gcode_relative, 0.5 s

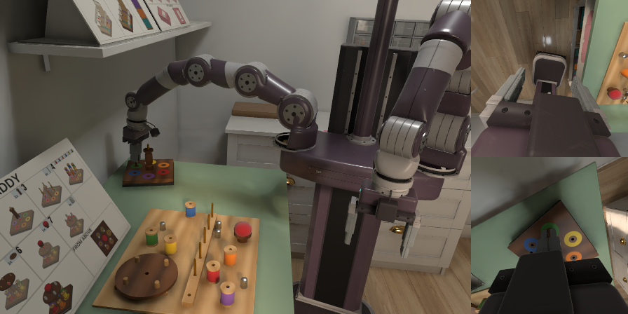R 71 -767 843, 0 -12 -99, -100 -1 0, 5. L 410 54 956, 0 0 -100, 0 -100 0, 94. Base. Camera 1037 -24 1377, -86 -31 -41, -36 93 4

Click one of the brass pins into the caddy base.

T1 G91 G1 X0.0 Y0.3 Z0.3 A0.1 B0.1 C0.3 S15.9
T2 G91 G1 X0.0 Y0.4 Z0.0
